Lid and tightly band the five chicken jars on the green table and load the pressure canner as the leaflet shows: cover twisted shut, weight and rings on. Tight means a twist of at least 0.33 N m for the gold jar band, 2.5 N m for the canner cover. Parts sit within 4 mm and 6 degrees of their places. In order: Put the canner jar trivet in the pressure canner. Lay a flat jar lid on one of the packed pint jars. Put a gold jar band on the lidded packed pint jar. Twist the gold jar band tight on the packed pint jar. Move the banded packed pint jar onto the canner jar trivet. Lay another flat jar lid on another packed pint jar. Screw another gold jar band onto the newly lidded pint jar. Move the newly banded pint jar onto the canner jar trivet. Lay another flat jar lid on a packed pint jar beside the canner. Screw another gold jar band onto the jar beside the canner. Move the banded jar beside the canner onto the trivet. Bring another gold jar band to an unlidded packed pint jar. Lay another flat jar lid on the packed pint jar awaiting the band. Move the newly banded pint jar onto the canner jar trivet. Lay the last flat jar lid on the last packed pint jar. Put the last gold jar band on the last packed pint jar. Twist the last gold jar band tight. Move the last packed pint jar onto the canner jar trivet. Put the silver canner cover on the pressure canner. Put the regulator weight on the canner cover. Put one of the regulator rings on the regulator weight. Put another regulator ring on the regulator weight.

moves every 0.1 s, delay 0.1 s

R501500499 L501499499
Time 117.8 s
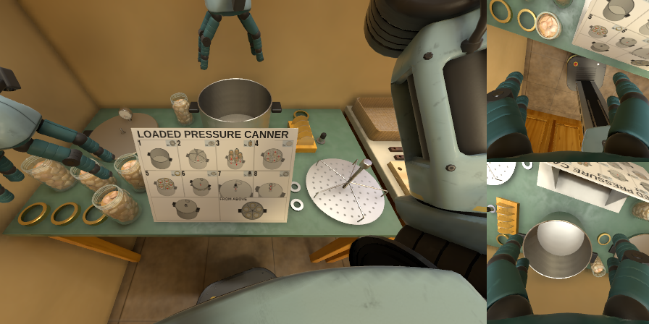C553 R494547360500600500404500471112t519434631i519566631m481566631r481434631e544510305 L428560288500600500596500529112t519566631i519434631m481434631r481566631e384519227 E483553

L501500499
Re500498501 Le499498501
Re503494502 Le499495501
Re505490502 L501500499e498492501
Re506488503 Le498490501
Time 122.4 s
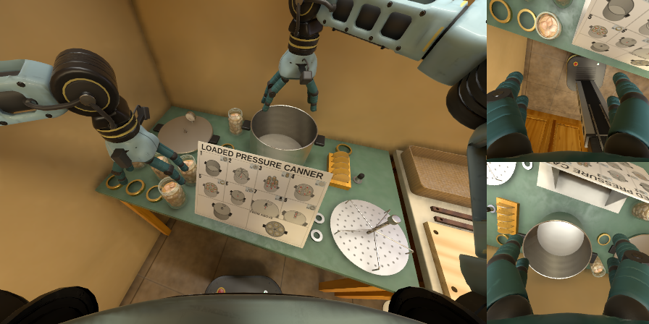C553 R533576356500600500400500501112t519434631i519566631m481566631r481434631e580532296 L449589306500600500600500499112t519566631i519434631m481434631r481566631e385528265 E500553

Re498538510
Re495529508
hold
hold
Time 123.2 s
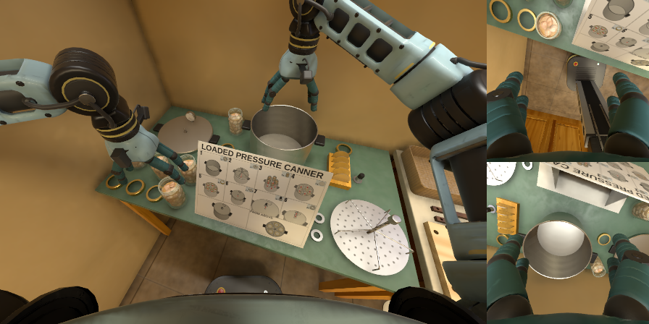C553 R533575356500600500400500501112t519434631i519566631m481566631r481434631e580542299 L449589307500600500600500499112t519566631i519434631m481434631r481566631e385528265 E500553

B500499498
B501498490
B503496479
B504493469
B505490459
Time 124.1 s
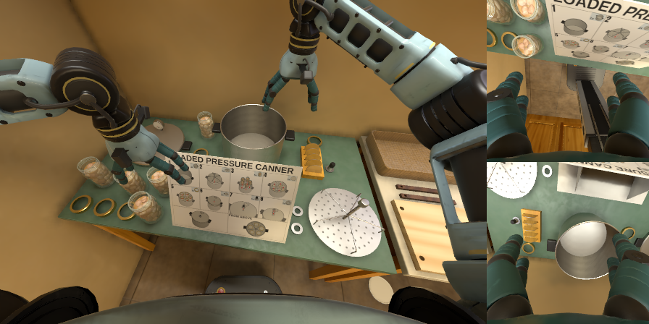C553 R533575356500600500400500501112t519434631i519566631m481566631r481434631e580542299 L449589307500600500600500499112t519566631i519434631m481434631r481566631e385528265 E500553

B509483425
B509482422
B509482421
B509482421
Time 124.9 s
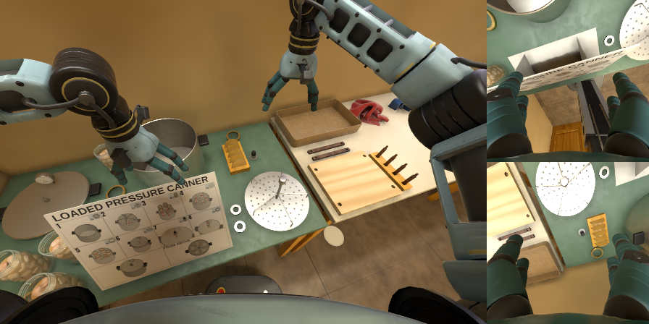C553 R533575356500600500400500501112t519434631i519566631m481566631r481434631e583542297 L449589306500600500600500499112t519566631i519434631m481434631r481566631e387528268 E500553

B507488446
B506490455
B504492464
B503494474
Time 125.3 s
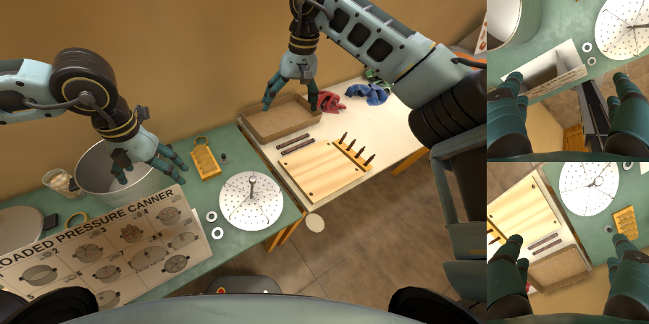C553 R533576356500600500400500501112t519434631i519566631m481566631r481434631e581542298 L449589306500600500600500499112t519566631i519434631m481434631r481566631e385528266 E500553

B502497485
hold
hold
hold
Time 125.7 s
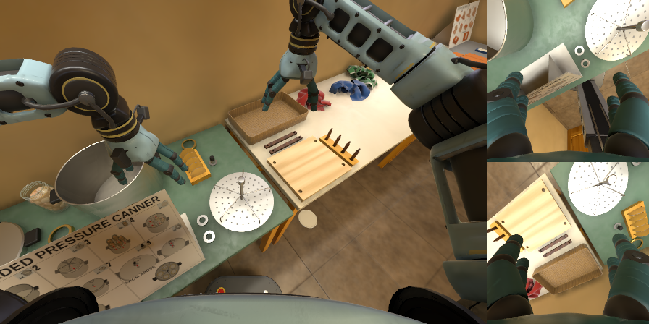C553 R533576356500600500400500501112t519434631i519566631m481566631r481434631e579542299 L449588306500600500600500499112t519566631i519434631m481434631r481566631e384528265 E500553

hold
hold
L511501502t500497500i500504500m500504500r500496500
L521504506t500488500i500512500m500512500r500488500
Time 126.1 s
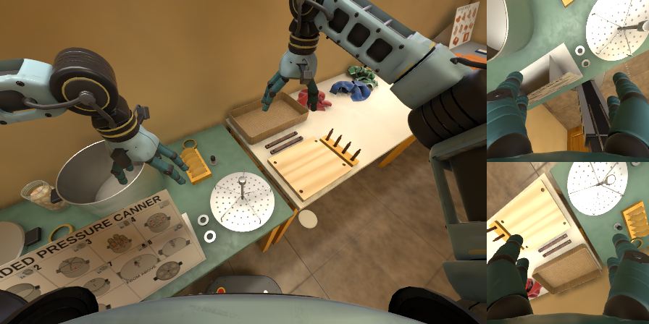C553 R533575356500600500400500501112t519434631i519566631m481566631r481434631e580542299 L449589307500600500600500499112t519565631i519435631m481435631r481565631e385527266 E500553

L539510512t500488500i500512500m500512500r500488500
L554516518t500489500i500511500m500511500r500489500
L566525522501500500500t500489500i500511500m500511500r500489500e558486553
L570533522t500489500i500511500m500511500r500489500e565494553
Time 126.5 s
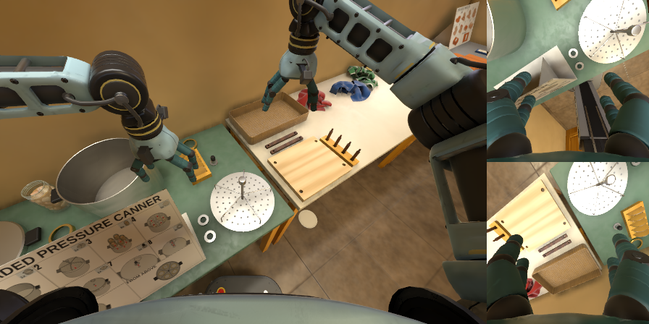C553 R533575356500600500400500501112t519434631i519566631m481566631r481434631e580542299 L462593312499600499600501499089t519552631i519447631m481447631r481553631e399522280 E500553

L569541521t500489500i500511500m500511500r500489500e566506549
L565547520t500489500i500511500m500511500r500489500e565516543
L560551519t500489500i500511500m500511500r500489500
L554550517t500489500i500511500m500511500r500489500
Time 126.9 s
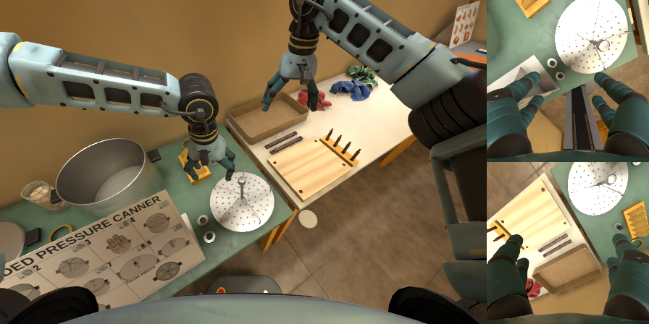C553 R533575356500600500400500501112t519434631i519566631m481566631r481434631e580542299 L487609320498600499600502499059t519536631i519461632m481461632r481539631e422525295 E500553

L542542513t500495500i500510500m500510500r500490500
L529530508t500495500i500505500m500505500r500495500
L516517504t500497499i500503499m500503499r500497499
Lt500491498i500511497m500511497r500489497
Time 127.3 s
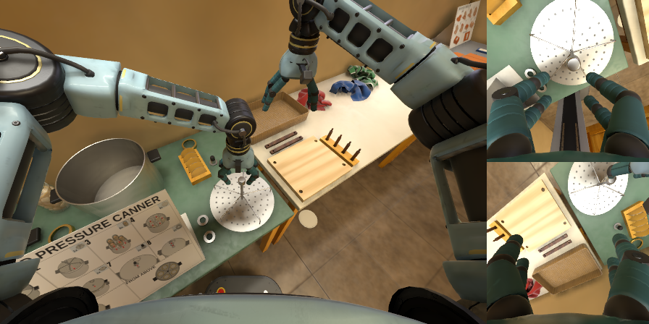C553 R533575356500600500400500501112t519434631i519566631m481566631r481434631e579542299 L499621324499600499600501499043t519529631i519470631m481470631r481530631e434533301 E500553

L501502499501501499500t500499500i500502500m500502500r500498500
hold
hold
Lt500502500
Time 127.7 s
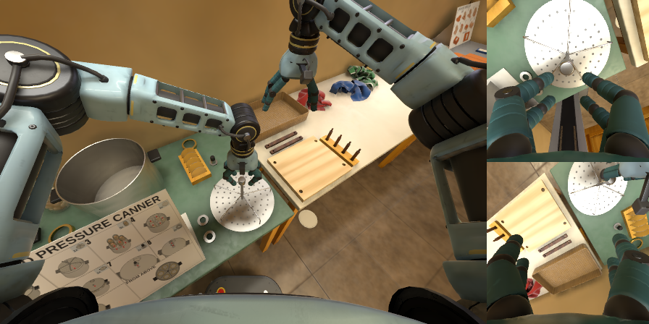C553 R533575356500600500400500501112t519434631i519566631m481566631r481434631e580542299 L500622324500600500600500499039t519528631i519472631m481472631r481528631e435533301 E500553

Li500499500m500499500r500501500
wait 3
L499505498
L499513497
L499523497
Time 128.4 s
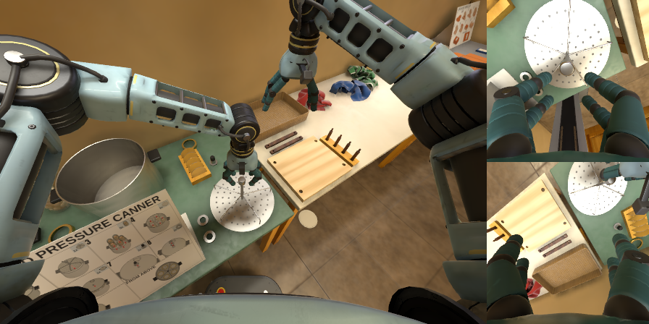C553 R533575356500600500400500501112t519434631i519566631m481566631r481434631e580542299 L500623324500600500600500499041t519529631i519472631m481472631r481528631e435534301 E500553

L499528497i500501500m500501500r500499500
L499525498t500496500i500507499m500507499r500493499
L499517498t500499500i500501500m500501500r500499500
L499509498t500495499i500508498m500508498r500492498
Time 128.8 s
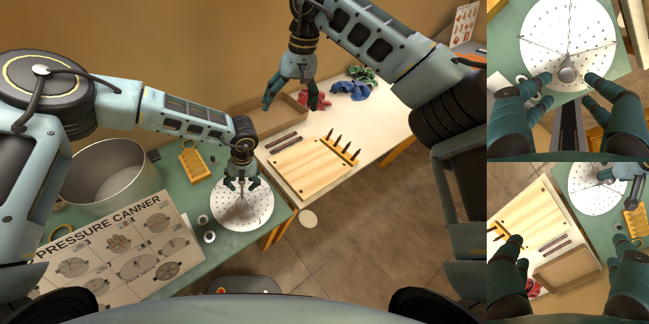C553 R533575356500600500400500501112t519434631i519566631m481566631r481434631e580542299 L500632323500600500600500499035t519527631i519475631m481475631r481525631e437539302 E500553

Lt500500501i500498500m500498500r500501500
Lt500501500
Lt500495501i500504501m500504501r500496501
Lt500496499i500503500m500503500r500498500
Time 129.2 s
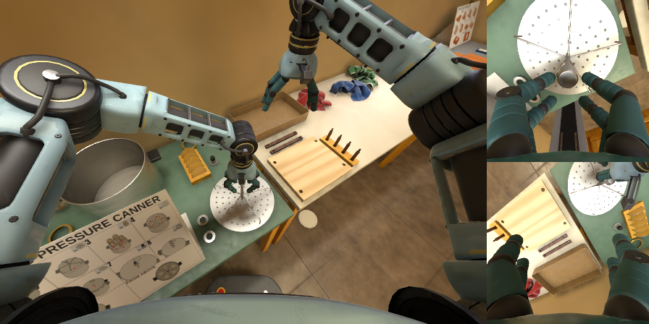C553 R533575356500600500400500501112t519434631i519566631m481566631r481434631e580542299 L500633323500600500600500499035t519526631i519475631m481475631r481525631e437539303 E500553

Lt500490497i500515496m500515496r500486496
Lt500494500i500505500m500505500r500495500
Lt500497501i500498501m500503501
Lt500503501i500497501m500501502r500499502
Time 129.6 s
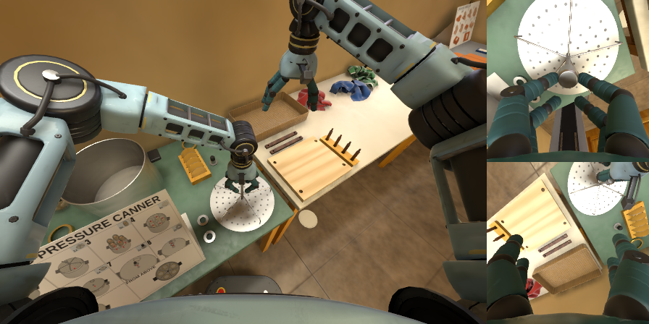C553 R533575356500600500400500501112t519434631i519566631m481566631r481434631e580542299 L500633323500600500600500499022t519519631i519481631m481484630r481516630e437539302 E500553

Lt500498499i500504499m500502500r500498500
Lt500488495i500519493m500516493r500484493
Lt500478491i500531485m500528485r500473485
Lt500476489i500535481m500530482r500471482
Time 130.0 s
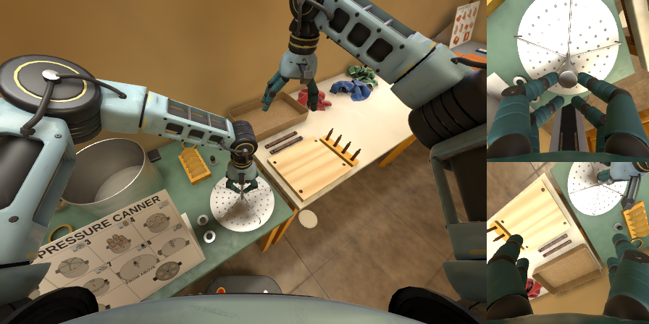C553 R533575356500600500400500501112t519434631i519566631m481566631r481434631e580542299 L500633323500600500600500499019t519517630i519482630m481494627r481506627e437539302 E500553

L500499499i500534481m500521486r500479487
Lm500521487r500479487
hold
Lm500520487
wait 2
R504500495500494500500t500512500i500488500m500488500r500512500e505497498 L499490499t500478490i500533482r500480488
R510501492500485500500e512495495 L499479499
R519503485500472500500t500511500i500489500m500489500r500511500e524499491 L495459499
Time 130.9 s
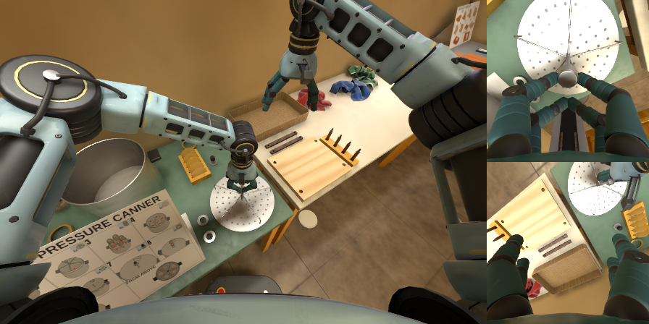C553 R534576355500600500400500494098t519443632i519558632m481558632r481442632e582542298 L500631323500600500600500499018t519517630i519482630m481495627r481505626e436538302 E500553

R528505480500460500500t500509499i500490499m500490499r500510499e532504487 L491442499
R534507475500451500500t500506501i500492501m500492501r500508501 L485430500t500479490m500519488
R537509474500447500500t500503500i500497500m500497500r500503500 L479424501
R538511473499445500500t500506500i500492500m500492500r500508500 L475422501e471468479
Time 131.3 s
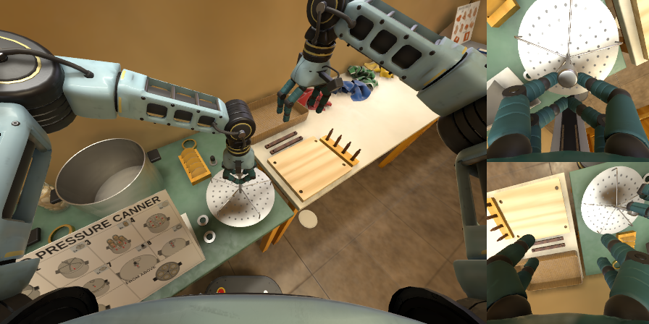C553 R545578348500600501417500445081t519451632i519548632m481548632r481452632e594543292 L495609324500600501600500499018t518517630i519482630m481495627r481505626e428527298 E500553

R538514473499444499500t500515499i500479499m500479499r500521499 L473422501e474470478
R538518473499444499500t500503500i500495500m500495500r500505500 L473422501e477473478
R539521473499444499500t500495499i500505499m500505499r500495499 L474421501e480477478
R539525473499444500500t500491500 L473422500e483479479
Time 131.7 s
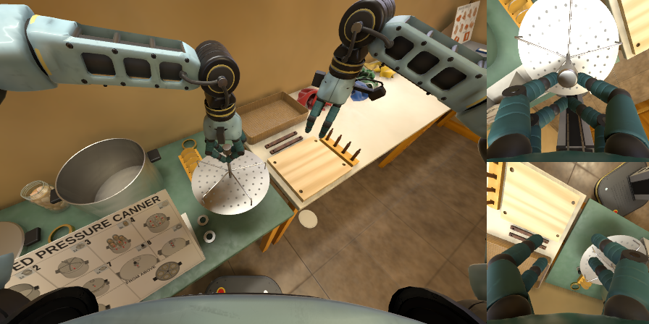C553 R558584339500600501469501405067t519457631i519540632m481540632r481460632e607548283 L486583324501600501600499498018t518517630i519482630m481495627r481505626e418518290 E500553

R539528473499444500500 L472424500e486482480
R538531473500444500500i500504500r500496500 L465431501e484486480
R538534473500444500500i500502500m500502500r500498500 L456442502e480491481
R538537473500444499500 L443460503e471499480
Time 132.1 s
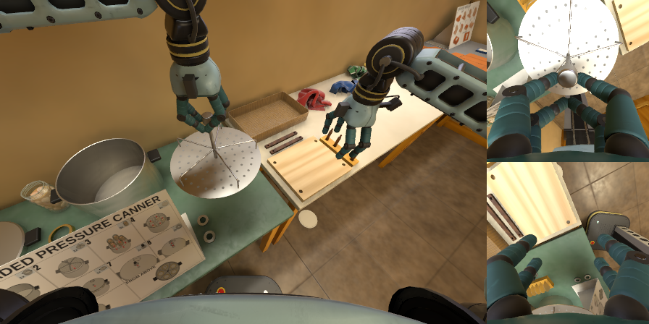C553 R571595330499600501535501406079t519452631i519547631m481547631r481453631e618552270 L475559325501600500600499498018t518517630i519482630m481495627r481505626e411512282 E500553

R538540473500444499500 L431476504e464507479
R536541474500445499500 L422489505e460515477
R534539475500449500500 L418495505e460519476
R527532480499459500500 L418499505e464521477
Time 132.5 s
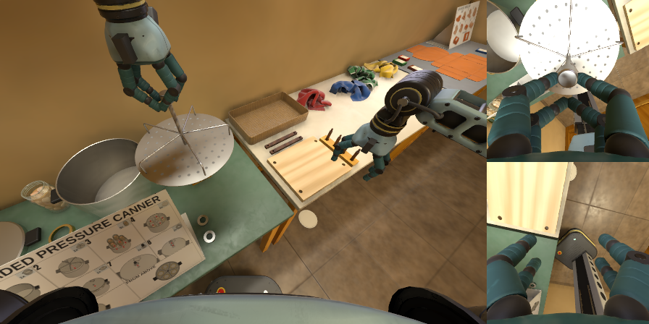C553 R583608322500600501581501441080t519452631i519547631m481547631r481453631e624555256 L454553327501600500600499498018t518517630i519482630m481495627r481505626e398516275 E500553

R520523485500471500500 L419502505e468521477
R511513491500483500500 L420509505500501501500e471523478
L421517505e474524479
L423525504
